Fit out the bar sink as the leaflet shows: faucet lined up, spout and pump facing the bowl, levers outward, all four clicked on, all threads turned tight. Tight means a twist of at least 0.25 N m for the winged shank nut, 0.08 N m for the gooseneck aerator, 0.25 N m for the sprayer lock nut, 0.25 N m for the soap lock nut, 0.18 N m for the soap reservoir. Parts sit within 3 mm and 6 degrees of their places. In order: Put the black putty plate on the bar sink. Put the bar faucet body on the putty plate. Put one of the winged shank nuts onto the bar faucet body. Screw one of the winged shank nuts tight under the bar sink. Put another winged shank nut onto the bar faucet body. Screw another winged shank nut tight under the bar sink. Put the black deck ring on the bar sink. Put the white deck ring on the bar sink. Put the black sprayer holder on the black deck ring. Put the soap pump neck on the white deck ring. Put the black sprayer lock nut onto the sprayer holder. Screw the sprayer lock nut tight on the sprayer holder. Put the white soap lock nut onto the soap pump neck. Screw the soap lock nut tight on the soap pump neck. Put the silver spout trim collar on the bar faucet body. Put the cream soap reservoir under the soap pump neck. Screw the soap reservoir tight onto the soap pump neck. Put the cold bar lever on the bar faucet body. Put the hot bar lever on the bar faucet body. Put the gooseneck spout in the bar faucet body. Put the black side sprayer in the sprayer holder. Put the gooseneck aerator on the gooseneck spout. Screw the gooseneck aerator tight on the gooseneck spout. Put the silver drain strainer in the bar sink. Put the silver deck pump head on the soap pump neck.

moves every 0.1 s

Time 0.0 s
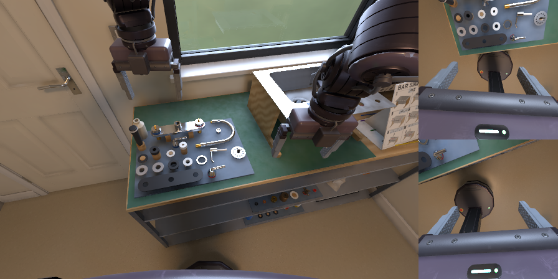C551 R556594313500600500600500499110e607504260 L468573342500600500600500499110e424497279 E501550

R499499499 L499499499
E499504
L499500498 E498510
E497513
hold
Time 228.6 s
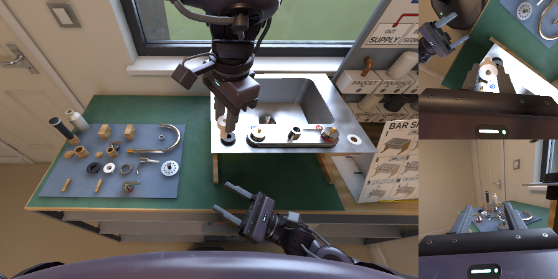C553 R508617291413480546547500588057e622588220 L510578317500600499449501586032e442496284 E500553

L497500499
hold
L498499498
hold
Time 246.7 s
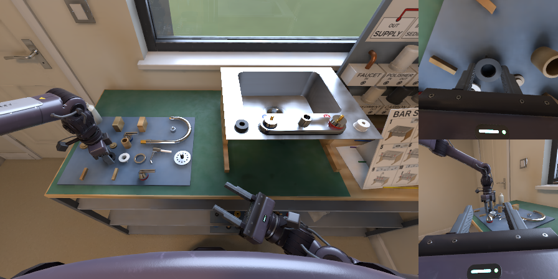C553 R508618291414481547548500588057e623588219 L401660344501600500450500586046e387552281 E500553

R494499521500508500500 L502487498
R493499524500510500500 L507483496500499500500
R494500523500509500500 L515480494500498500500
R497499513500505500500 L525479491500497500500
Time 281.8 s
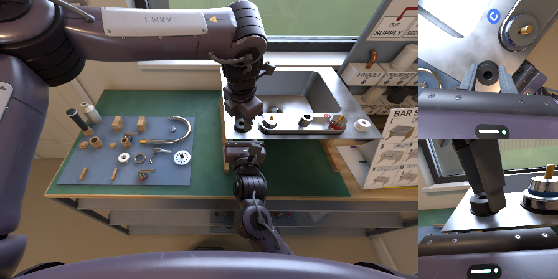C553 R527612347500500600600500500054e567625215 L528607342519598510550499413037e448527305 E500553

R501499481
R500499482
R496499488
R492499496
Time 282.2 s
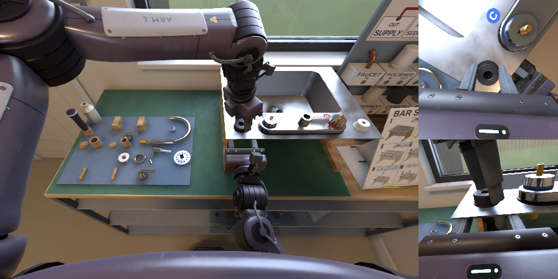C553 R526612341500500600600500500054e568623211 L527607342518598510550499413037e447527305 E500553

R492499506
R496499513
R497499517
R498499516
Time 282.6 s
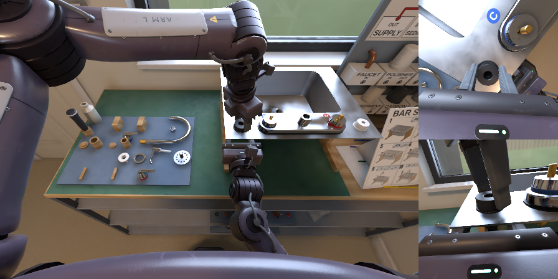C553 R524612347500499600600500500054e565625215 L527607342518598510550500414037e447527305 E500553

R503499509
R508499501
R507499492
R502499485
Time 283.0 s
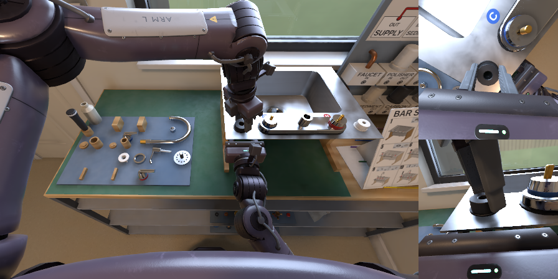C553 R527612348500499600600500500054e567625215 L528607342518598510550499413037e448527305 E500553

R500499481e508495489
R500499482
R496499489
R491499496
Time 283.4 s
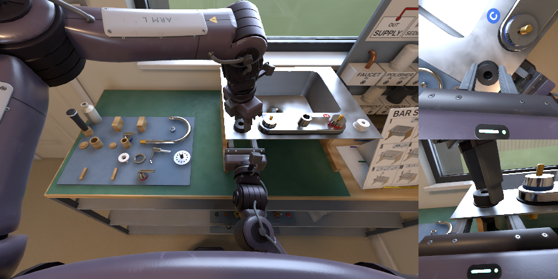C553 R525612342500500600600500500054e569623211 L527607342518598510550500413037e447527305 E500553

R492499505
R496499513
R498499516
R499499516
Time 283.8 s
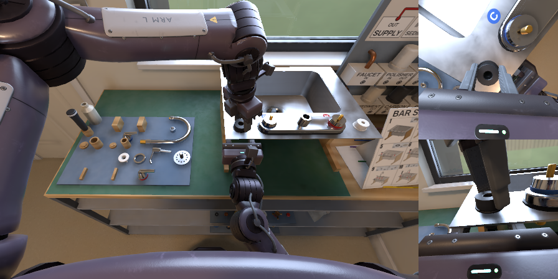C553 R525612347500499600600500500054e566625215 L527607342518598510550500414037e447527305 E500553

R502499510
R506499502
R506499492
R503499484
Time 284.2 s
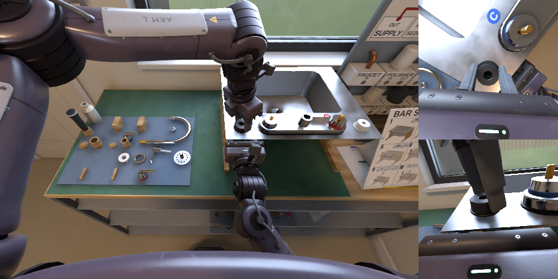C553 R527612347500500600600500500054e568625216 L528607342518598510550499413037e448527305 E500553

R501499481
R500499482
R498499488
R497499494
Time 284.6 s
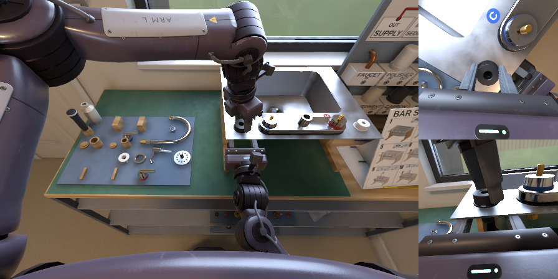C553 R526612342499500600600500501054e569623211 L528607342518598510550499413037e447527305 E500553

R497499498
hold
R498499499
hold
R498499499
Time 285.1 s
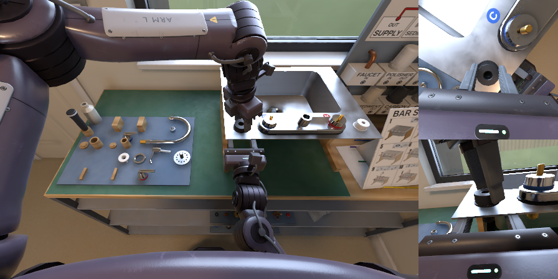C553 R526612341500500600600500500054e568623211 L527607342518598510550499413037e447527305 E500553

R496499499
R494499500
R495499506
R497499513
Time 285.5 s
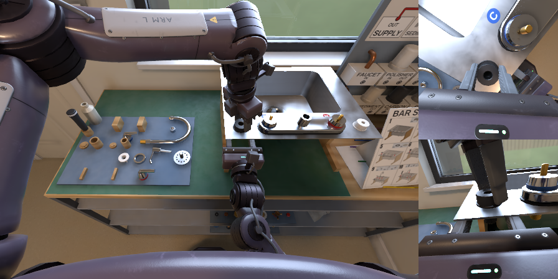C553 R525612344500499600600500500054e567624212 L527607342518598510550500414037e447527306 E500553

R497499517
R498499516
R504499509
R507499502
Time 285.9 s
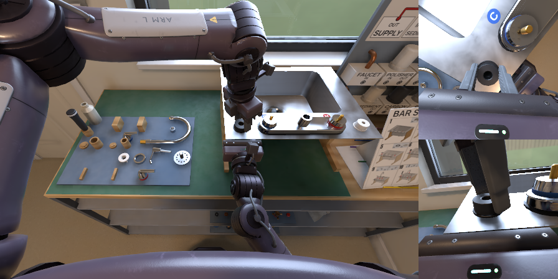C553 R526612349500500600600500500054e566625217 L528607342518598510550499413037e448527305 E500553

R506499492
R502499485
R501499481
R501499481
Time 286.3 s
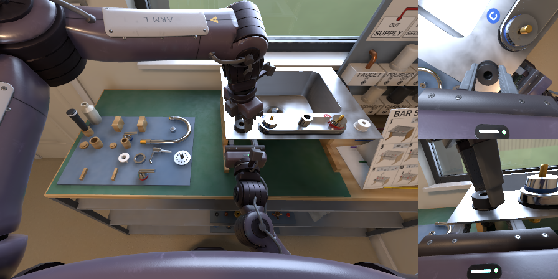C553 R527612343499500600600500501054e568624212 L528607342518598510550499413037e448527305 E500553

R499499488
R496499494
hold
hold
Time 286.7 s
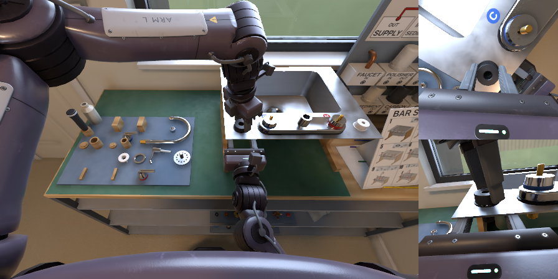C553 R526612341500500600600500500054e568623211 L527607342518598510550499413037e447527305 E500553

hold
Re506502507
Re516503516
Re522502522
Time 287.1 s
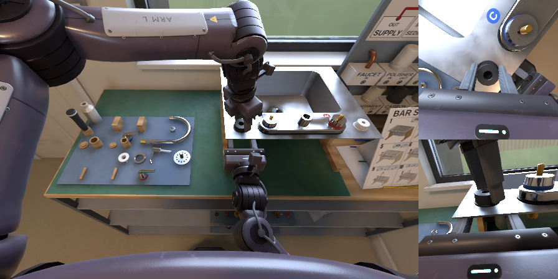C553 R526612341500500600600500500054e572623213 L527607342518598510550499413037e448527305 E500553

Re523501524
R498499501501500500500e519500523
R498500505506500500500e511500518
R499501509511500499500
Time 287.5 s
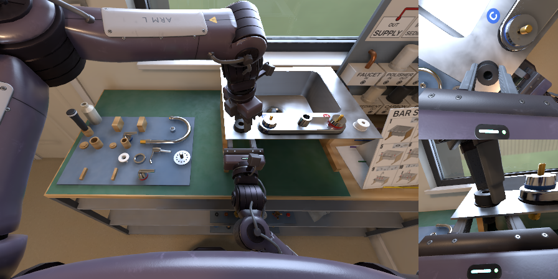C553 R526613343500493600600500500054e580624222 L527607342518598510550499413037e447527305 E500553

R499501510512500499500
R499501509511502500500
R500500505506508500500
R502499500502514500500
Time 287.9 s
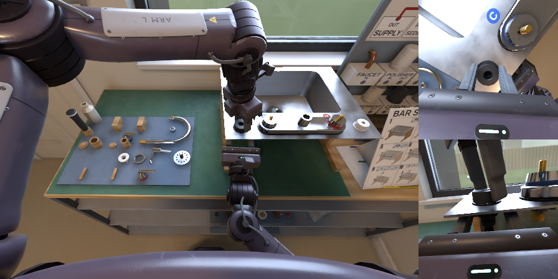C553 R526613346508481598600500492054e575625226 L527607342518598510550499413037e447527305 E500553

R502499498500517500500
R502499498500517499500
R501499498500517499500
R502500498500517500500
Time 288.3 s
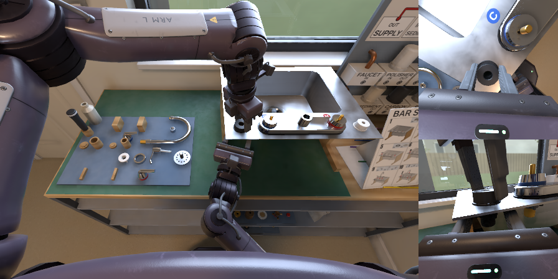C553 R528613346533480592594499466054e558628227 L528607342518598510550499413037e448527305 E500553

R502500498500517501500
R501499498500515500500e468498517
R500499498500509500500
R500499499
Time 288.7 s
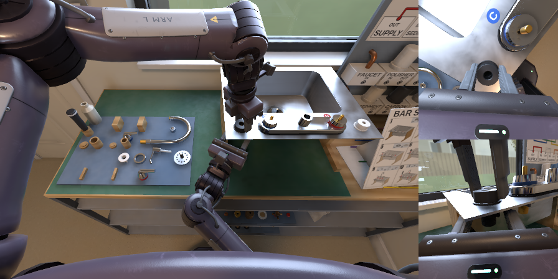C553 R528613345549481585587500450054e545627232 L528607342518598510550499413037e448527305 E500553

hold
R500499499500500500494
hold
R499500499
hold
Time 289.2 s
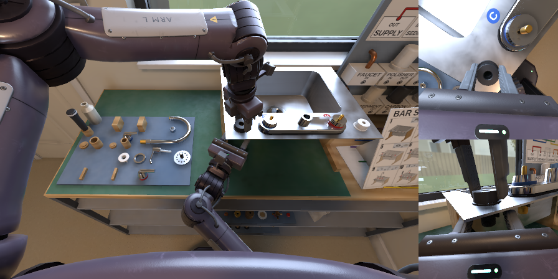C553 R528613346549481585587500450048e544627232 L528607342518598510550499413037e448527305 E500553

R499499499500500500494
R499499499500500500494
R499499499500500500494
R499500499500500500494
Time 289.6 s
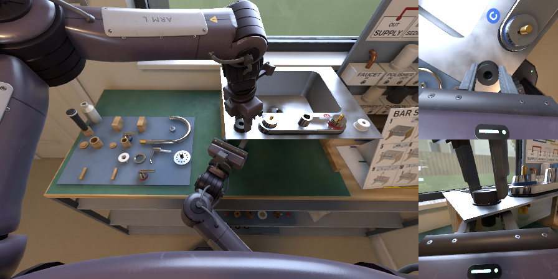C553 R528613346549481585587500450036e544627232 L528607342518598510550499413037e448527305 E500553

R499500499500500500494
R500500499500500500494
hold
R500500499500500500494
R499500499500497500500
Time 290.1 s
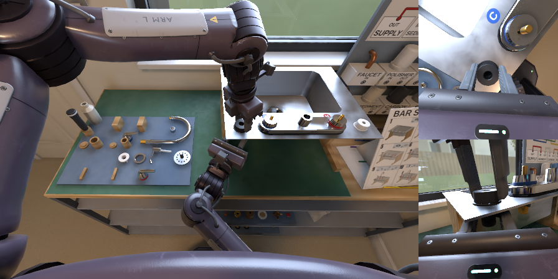C553 R528613346549481585587500450036e544627232 L528607342518598510550499413037e448527305 E500553

R498500500500490500500
R497500501500484500500
R496499501500481500500
R496499500500480499500
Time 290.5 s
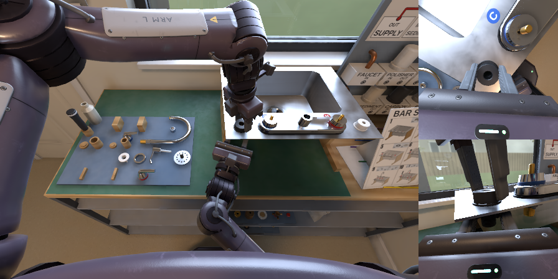C553 R528613346531481593595500469038e556628229 L528607342518598510550499413037e448527305 E500553

R495499499501478499500
R495499499501480500494
R497499498500487500500
R498499498500493500494
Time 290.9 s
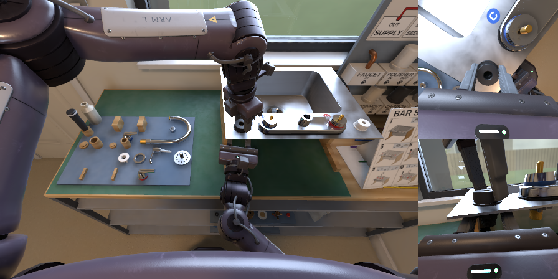C553 R526613346514481597599500486042e570627227 L528607342518598510550499413037e447527305 E500553

hold
hold
hold
hold
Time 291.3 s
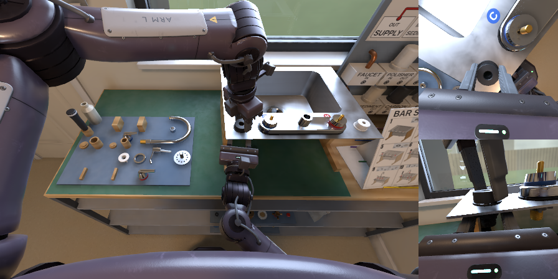C553 R526613346512481597599500487042e571626227 L528607342518598510550499413037e448527305 E500553

R499499498500497500515 L498500500500500500515
hold
hold
R498499500
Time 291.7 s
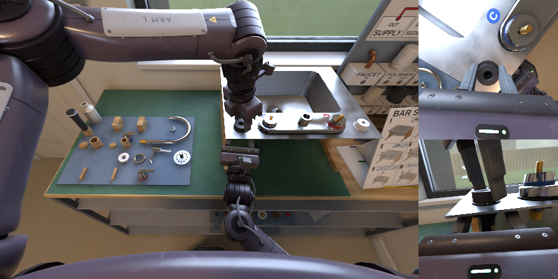C553 R526613346510481598599500490057e573626227 L527607342518598510550499414038e447527305 E500553

hold
hold
R499499497 L500497498
R498500492 L500491497
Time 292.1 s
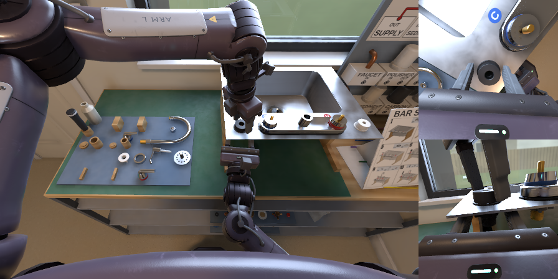C553 R526613345510481598599500490057e573626226 L527606342518598510550499413052e448527305 E500553

R498501486 L500484498
R498502480 L499478499
R497503475e507496488 L499476498
R495502472500498499500 L499479499
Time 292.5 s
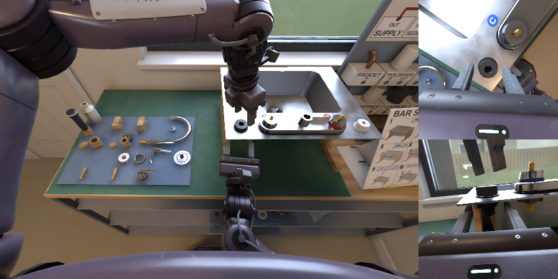C553 R525614336509481598600500491057e575625221 L527597342518598510550499413052e447523304 E500553

R494502473500495499500 L499486499
R493502475500490500500 L500493499
R492502477500486501500 L500498499
R491502479501484500500
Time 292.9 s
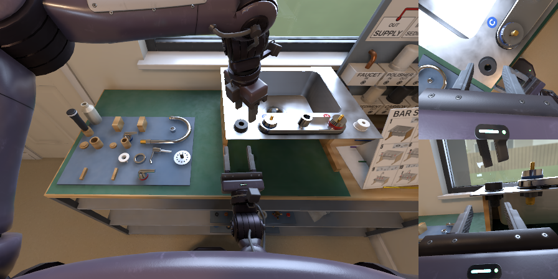C553 R523615327496481598600500504057e586620216 L527595342518598510550499413052e448521303 E500553

R490501480501482500500
R489500479500482500500
R489500478500482500500
R489501478501481500500
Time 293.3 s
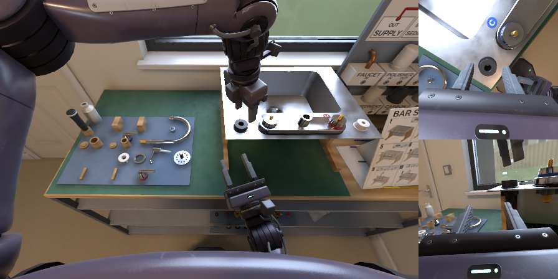C553 R518616318469481593595500531057e603610216 L527595342518598510550499413052e448521303 E500553

R490501478501481500500
R490501478500482500500
R490501478500482499500
R490500478500481500500
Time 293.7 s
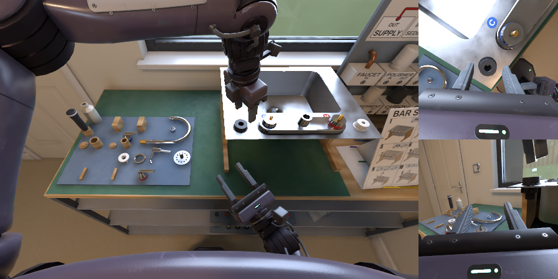C553 R514616307441481579580500560057e615599221 L527595342518598510550499413052e447521303 E500553

R490500477500481500500
R490500477501482500500
R491500477501482500500
R491501478500483500500
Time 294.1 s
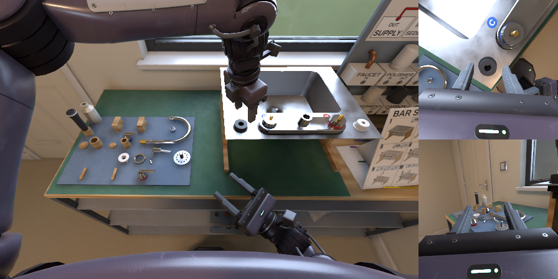C553 R510617297422481559560500580057e622590226 L527595342518598510550499413052e447521303 E500553

R492501480500485500500
R495500484501488500500
R497500489501492500500
R498500495500496499500
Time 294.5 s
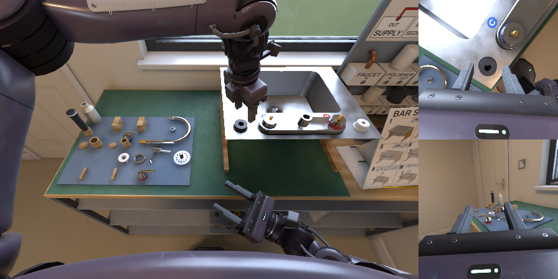C553 R508617291414480546547500588057e625586229 L527595342518598510550499413052e447521303 E500553

hold
R499500499500500500500
hold
L497500499
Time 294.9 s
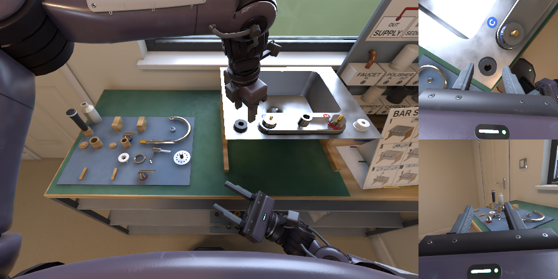C553 R508617291413481546547500588057e625585229 L527595342518598510550499413052e447521303 E500553

R499499499 L490503499500503500500
L480507499500506500500e484500500
L469512499501510500500e474501499
L462515499501513500500
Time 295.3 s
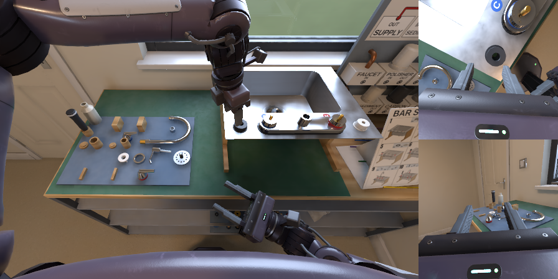C553 R508617291413481546547500588057e625585229 L519598342519598509542500409052e439521303 E500553

L457517499500514500500
L454518499500515500500
L454519499500515500500
L454519499500515500500e468505492
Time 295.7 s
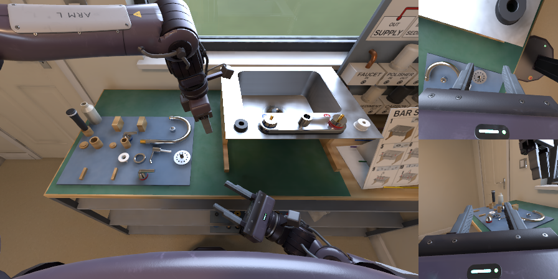C553 R508617291413481546547500588057e626585229 L498608342521598504517500402052e423525301 E500553

L454519498500516500500e470504490
L453519498500516500500e472506489
L453519499500515500500e475507489
L453519500500515500500e477506489
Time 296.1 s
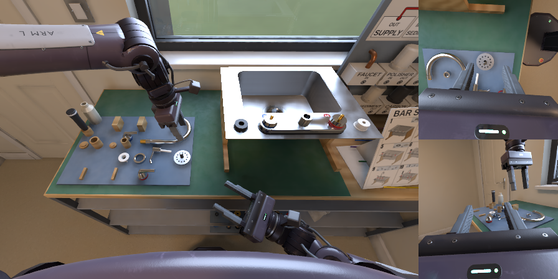C553 R508617291413481546547500588057e626585229 L480615342521598499496500400052e409527296 E500553

L454519499500515500500e480506490
L454519499500515500500e482505490
L453519499500516500500
L453519499501516501500e485511492
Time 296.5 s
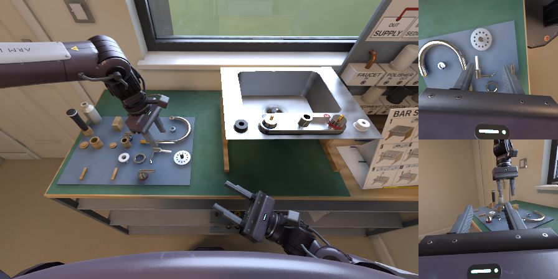C553 R509617291413481546547500588057e626585229 L459625342521598494472500404052e400530290 E500553

L454519499501515501500e485516493
L454519499500515500500e486518494
L454520499500516500500e489516495
L454520499500516500500e491516496
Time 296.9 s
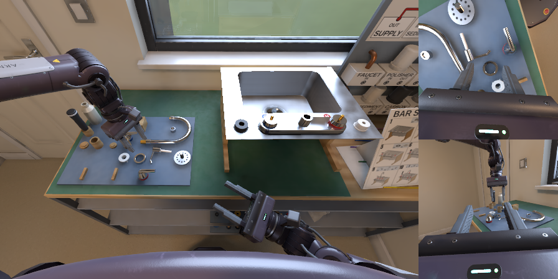C553 R509617292413481546547500588057e626585229 L436635342518598489448501415052e394537287 E500553

L455519499500515500500e495512498
L459518499501514501500e497510499
L467518499501512501500e497512500
L476516499500508500500
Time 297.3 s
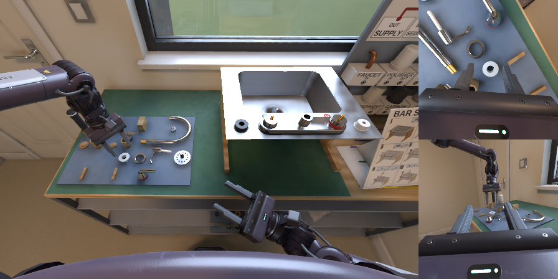C553 R509617292413481546547500588057e626585229 L419643342516598486432501427052e391543285 E500553

L486513499500504500500
R500500499 L495509499500502501500
hold
hold
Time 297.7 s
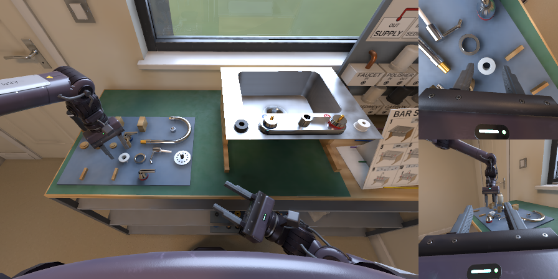C553 R508617291413481546547500588057e626585229 L417647342515598485430500429052e392544286 E500553

hold
L500499499
hold
hold
L501499499
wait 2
L501502500
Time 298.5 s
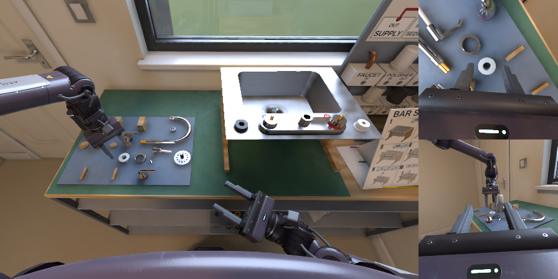C553 R508617292413481546547500588057e626585229 L417647342515598485430500429052e392544286 E500553

L501506500
L501511500e501513503
L500514499
L499516499
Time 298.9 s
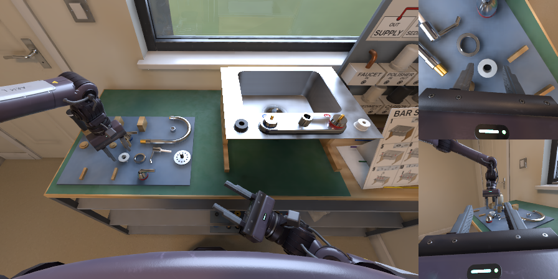C553 R508617292413481546547500588057e626585229 L417651342515598485430500429052e392548287 E500553

L501516500501501500500
L501514499
L500511499
L500507499
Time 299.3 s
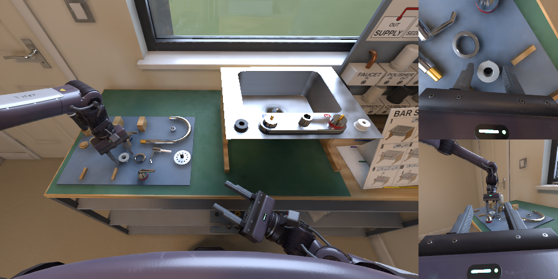C553 R508617291413481546547500588057e626585229 L417658342515598486429500429052e393551289 E500553

L500504499
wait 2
L500499499500500500460
L500499499500500500460
L501499499500500500460
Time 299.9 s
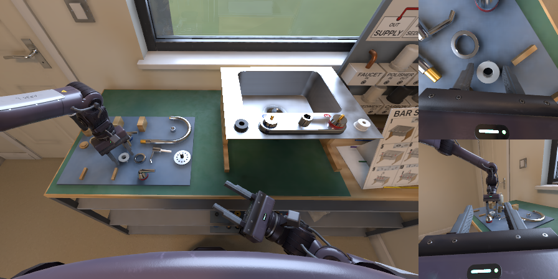C553 R508617291413481546547500588057e626585229 L417659342515598486429500429052e394552289 E500553

hold
L500499499500500500460
L500499499500500500490
L500499499500500500490
L500499499500500500490
hold
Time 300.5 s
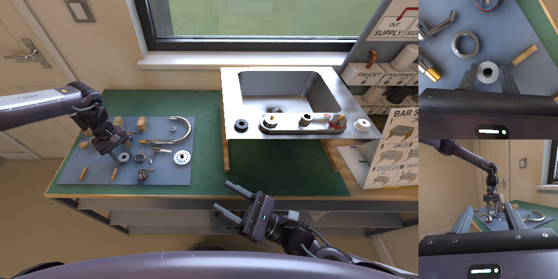C553 R508617291413481546547500588057e626585229 L417659342515598485429500429041e394552289 E500553

hold
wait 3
L501494498
L502489498
L505484497500502500500
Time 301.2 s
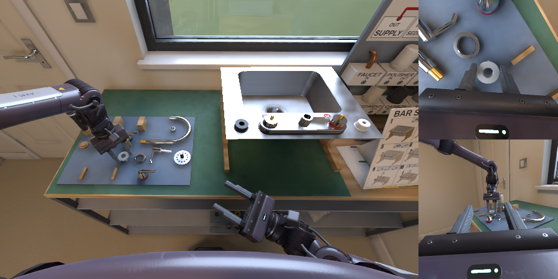C553 R508617291413481546547500588057e626585229 L417656342515598485429500429041e393551288 E500553

L510480494500505500500
L517480491500509500500
L524481488500513500500
L531482485500516500500
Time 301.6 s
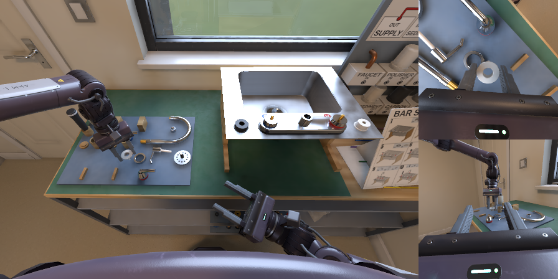C553 R508617291413481546547500588057e626585229 L426647338512598484419501442041e392547287 E500553

L534484484500517500500
L534485483500517500500e509488507
L534485483500518500500
L534484484499518500500
